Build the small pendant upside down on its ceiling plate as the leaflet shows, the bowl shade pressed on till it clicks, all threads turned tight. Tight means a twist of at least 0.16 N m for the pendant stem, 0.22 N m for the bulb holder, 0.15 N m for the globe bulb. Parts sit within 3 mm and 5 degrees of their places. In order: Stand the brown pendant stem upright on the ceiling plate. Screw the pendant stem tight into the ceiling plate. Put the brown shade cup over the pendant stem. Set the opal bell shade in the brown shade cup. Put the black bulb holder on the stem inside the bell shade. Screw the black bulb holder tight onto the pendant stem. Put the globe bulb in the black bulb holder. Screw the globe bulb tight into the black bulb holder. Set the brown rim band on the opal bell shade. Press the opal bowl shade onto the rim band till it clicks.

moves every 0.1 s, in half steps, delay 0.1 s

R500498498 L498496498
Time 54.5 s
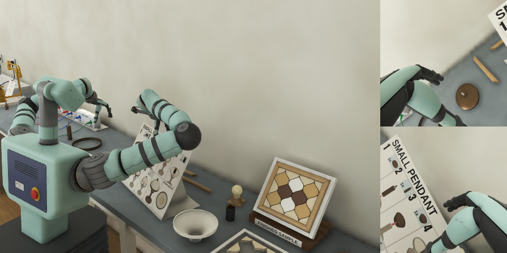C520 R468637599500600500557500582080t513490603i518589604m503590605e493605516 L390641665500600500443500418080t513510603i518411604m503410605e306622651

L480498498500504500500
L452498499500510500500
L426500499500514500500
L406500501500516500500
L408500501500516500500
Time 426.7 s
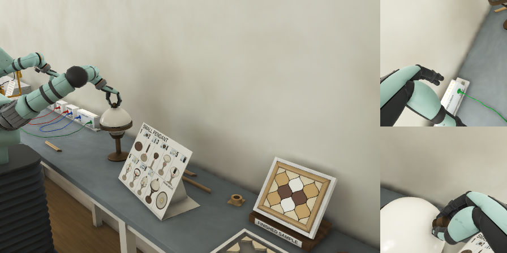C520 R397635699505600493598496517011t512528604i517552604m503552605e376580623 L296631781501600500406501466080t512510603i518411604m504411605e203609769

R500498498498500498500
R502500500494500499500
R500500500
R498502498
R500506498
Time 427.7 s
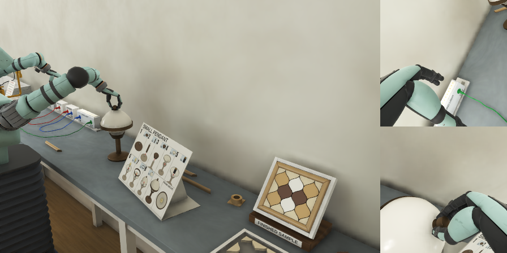C520 R398638699506599490598496517011t512528604i517552604m503552605e376581625 L296631781501600500406501466080t512510603i518411604m504411605e203609769

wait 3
Rt501514495m501493496
hold
hold
Rm501492496
Rt502515495i499488496
Rt502516495
hold
hold
Rt501514495i500489496m500493496
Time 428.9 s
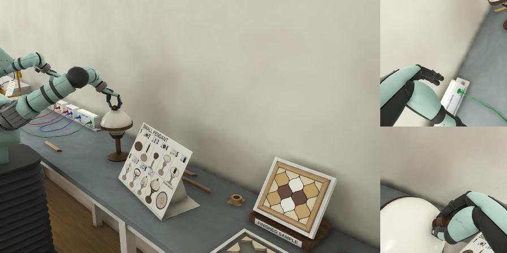C520 R398638699506599490598496517011t512528604i517551605m504552604e376581625 L296631781501600500406501466080t512510603i518411604m504411605e203609769

hold
Rt501512496i500491497
hold
Rt501511497m501494497
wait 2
Ri499492497
Rt501510496
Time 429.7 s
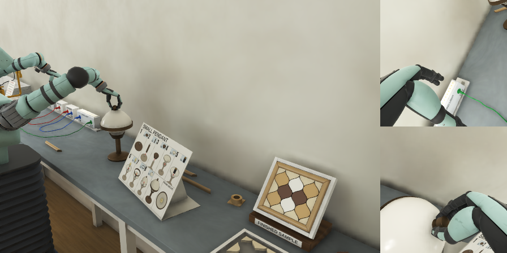C520 R398638699506599490598496517011t512527604i518551604m504551604e376581625 L296631781501600500406501466080t512510603i518411604m504411605e203609769

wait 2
Rt502513496i499491497
Rt502518493i499488495m500492496
Rt502520493i499487495
hold
Rm501492496
R500496496t502517494
R500500496t502516494i498488495m501493496
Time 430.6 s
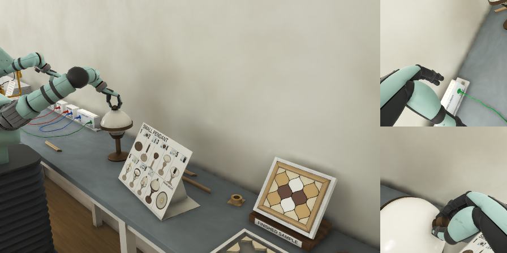C520 R398638699506599490598496517010t512528604i519551604m504551604e376581625 L296631781501600500406501466080t512510603i518411604m504411605e203609769

R498504498t502514495i498489496
R498508498t502513496i498490496m500494497
R500512496
R500516496t503514495i499489496m501492496
R500520496t503515495i499488496m501491496
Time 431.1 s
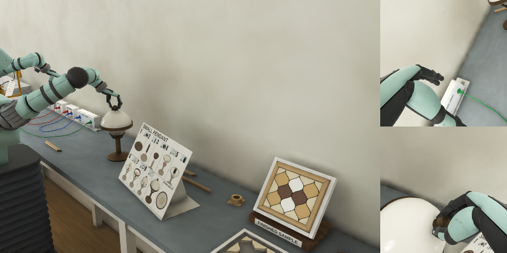C520 R398639699506599491598495517011t512528603i517552604m503552604e376581625 L295631781501600500406501466080t512510603i518411604m504411605e203609769

R500522496t504520492m501493498
R500524496t504522490i499486494
hold
Rt504522490i500485494m501492497
R502524496t504524489i500483494m501491497
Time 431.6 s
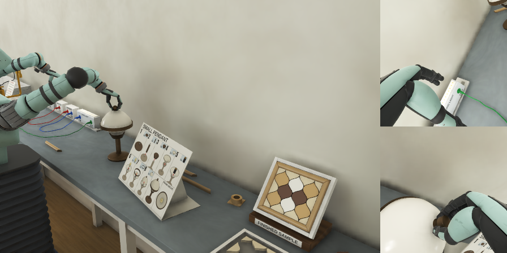C520 R397639699507599491598495517011t512530603i517553604m503553604e376582625 L295631781501600500406501466080t512510603i518411604m504411605e203609769

Rm501490497
hold
Rt503522490i497485494m500491497
hold
Rt503520491i498486495m500492497
Rt504519492
R501522494i499487495
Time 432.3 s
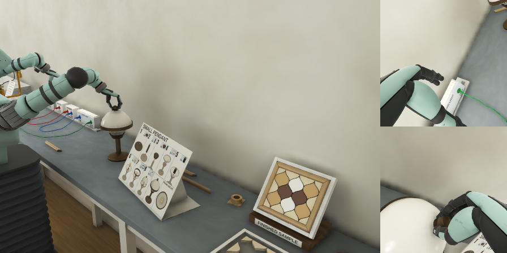C520 R397639699507599491598494517010t511530603i518552604m502553604e376582626 L295631781501600500406501466080t512510603i518411604m504411605e203609769

R501514494i499487496
R502506496
R502500496
R499494494t503518493i499488496m501493498
R499490494t503517493i499489496m501494498
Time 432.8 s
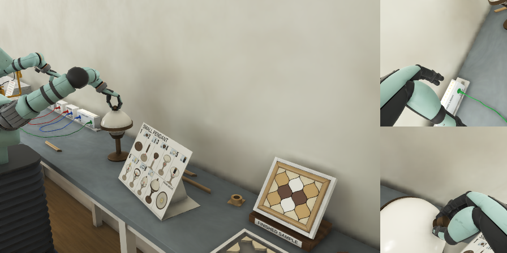C520 R398639699506599491598495517010t512529603i519551604m503552605e376581625 L296631781501600500406501466080t512510603i518411604m504411605e203609769

R498488496t502516494i498490497m501495498
R498486496t502515495i498491497
R498484496t502513495i498492497m500496498
Rt502512496i499492497
Rt501511496i499493497m500497498
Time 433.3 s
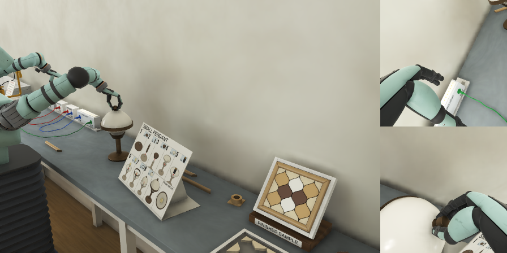C520 R398638699505599490598496517011t513529603i518553605m503553605e376581625 L296631781501600500406501466080t512510603i518411604m504411605e203609769

Ri499492497
Rt500512496i499491497
Rt500515495i499489497m501495498
Rt501517494i500488496m501494498
Rt501516494
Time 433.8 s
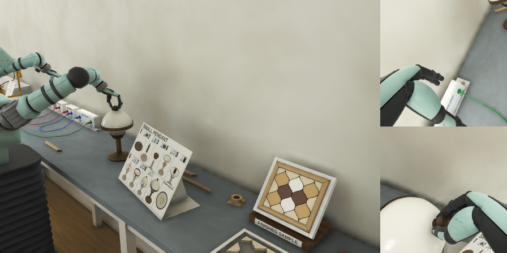C520 R398638699505599490598496517011t513529604i518553605m503553605e376581624 L296631781501600500406501466080t512510603i518411604m504411605e203609769

Rt500514495i499490497m501495498
Rt500511496i499491497m500496498
Rt500509497i499493498
Rt500508497i499494498m500497498
Rt500507497i499495498
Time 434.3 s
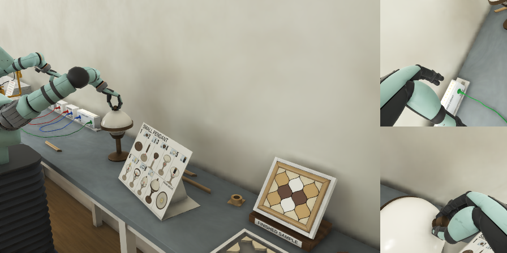C520 R398638699505599490598496517012t512528604i519553605m503553606e376581625 L296631781501600500406500466080t512510603i518411604m504411605e203609769

Rt500506497
Rt500507497
Rt500511496i499492497m500496498
Rt501518493i499488496m501494497
Rt501520492i499487495m501493497
Ri499487495
hold
Rt501518493
Rt501516494i498489496
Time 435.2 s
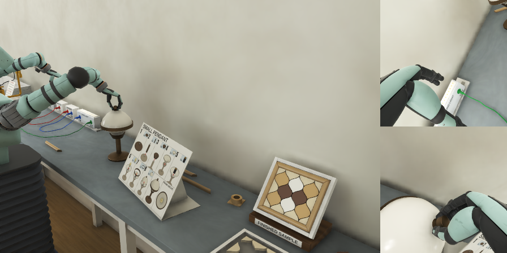C520 R398638699505599490598496517011t512529603i519552605m504553605e376581625 L296631781501600500406500466080t512510603i518411604m504411605e203609769

Rm500494497
Rt501514495i499490497
Rt501513495i499491497m500495497
Rt501512496m500495498
Rt501511496i499492497
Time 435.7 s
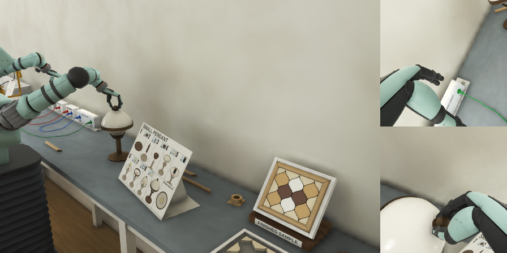C520 R398638699505599490598496517012t512529604i519553605m503553605e376581625 L296631781501600500406500466080t512510603i518411604m504411605e203609769

hold
Rm501496498
Rt500510497
Rt500511496
R496488498t500510497i499492498
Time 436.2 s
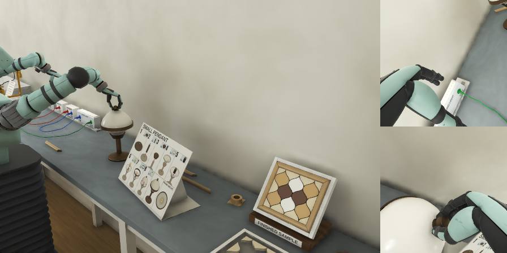C520 R398638699505599490598496517012t512528604i518553605m503553606e376581625 L296631781501600500406500466080t512510603i518411604m504411605e203609769

R496492498t500505499i500497499m500498499
R496496496t501500500i500501500m500501500
Rt500499500i500501500
Rt500498500i500502500m500502500
R498480498t500497500i500501500m500502500
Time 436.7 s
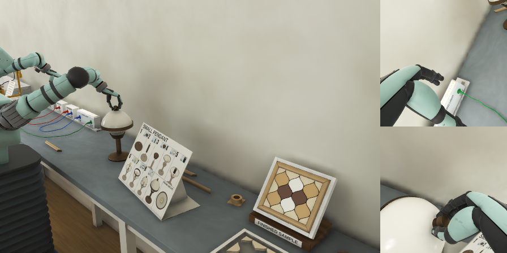C520 R398638699506599491598496517015t512528604i519555605m503555606e376581625 L296631781501600500406501466080t512510603i518411604m504411605e203609769

R500458498t500495500i500504499m500504499
R497434490500498500500t500489500i499509499m500510498
R496422482502496502500t500484501i499516500m500515499
R495452454507488505500t500481501i499517501m500516500
R494500424511480507500i499510500
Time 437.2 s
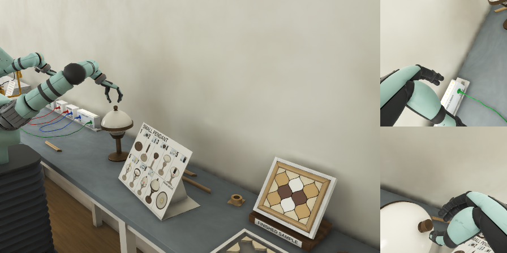C520 R397626698505599491598496519035t512518604i518565605m503565605e373576621 L296631781501600500406501466080t512510603i518411604m504411605e203609769

R494522422511480507500
R496524436509484507500
R496514464505490506500
hold
R498498500
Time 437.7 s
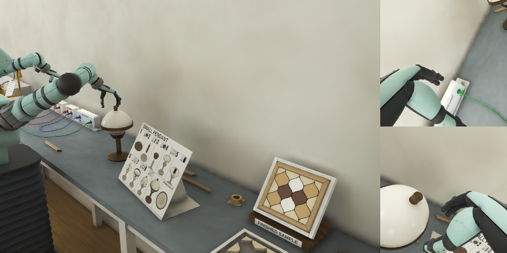C520 R396629682500600501594499534059t512504605i518575605m503576605e375582598 L296631780501600500406501466080t512510603i518411604m504411605e203609769

hold
hold
hold
hold
hold
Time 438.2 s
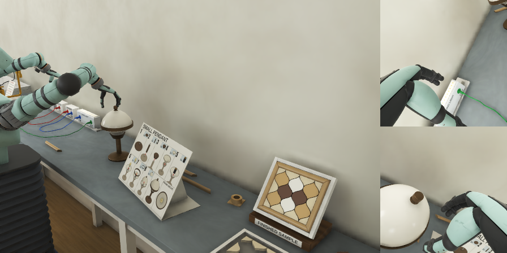C520 R396629682500600500594500534059t512503605i518575605m503576605e375582598 L296631781501600500406501466080t512510603i518411604m504411605e203609769

hold
hold
hold
hold
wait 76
R495492472t501495499i500505500m500504500
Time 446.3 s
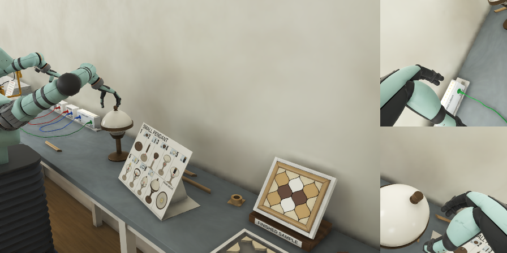C520 R396629682500600500594500534059t512503605i518575605m503576605e375582598 L296631781501600500406501466080t512510603i518411604m504411605e203609769

R490486443t501490499i500510500m500510500
R486480421
R485478413
R488482423
R492486441
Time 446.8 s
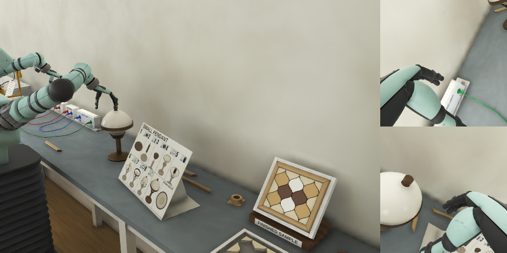C520 R393626667500600501594499534078t513494604i518585605m503585605e371585583 L296631781501600500406501466080t512510603i518411604m504411605e203609769

R495490470
R497496492
hold
hold
hold
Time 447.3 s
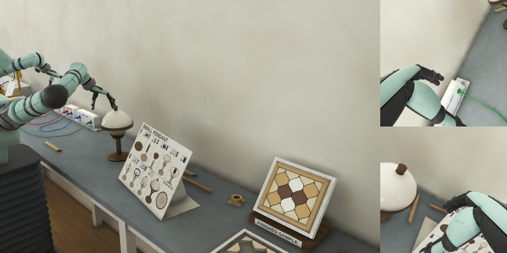C520 R392624659500600500594500534079t513493604i518585605m503586605e368588576 L296631781501600500406500466080t512510603i518411604m504411605e203609769

hold
hold
hold
hold
hold
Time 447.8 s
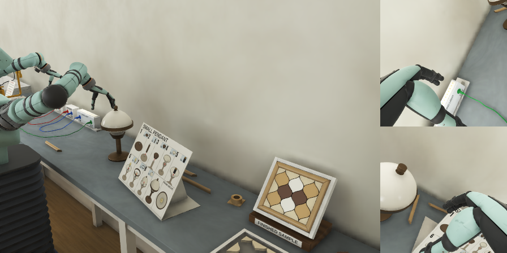C520 R392624659500600500594500534079t513493604i518585605m503586605e368588576 L296631781501600500406501466080t512510603i518411604m504411605e203609769

hold
hold
hold
hold
hold
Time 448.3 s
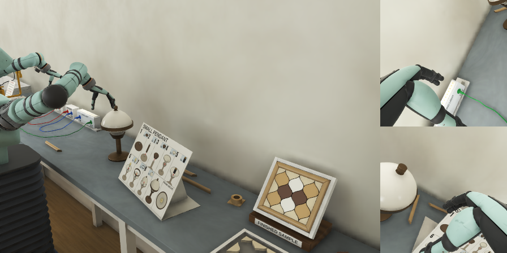C520 R392624659500600500594500534079t513493604i518585605m503586605e368588576 L296631781501600500406501466080t512510603i518411604m504411605e203609769

hold
hold
hold
hold
hold
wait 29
done
